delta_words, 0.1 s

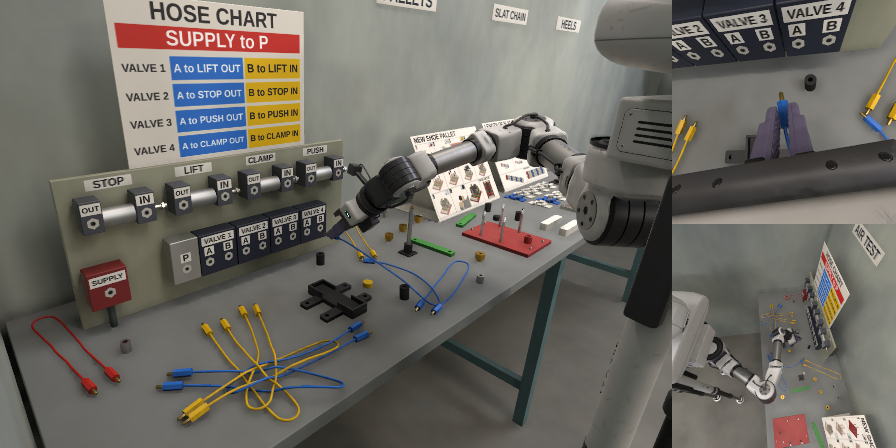R 7 376 915, -55 72 43, 62 0 79, 11. Base. Camera 504, 1 36 93, 100 -2 0

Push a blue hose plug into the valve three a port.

R left 51 down 6 near 19 cw 7 close 11 B500500500
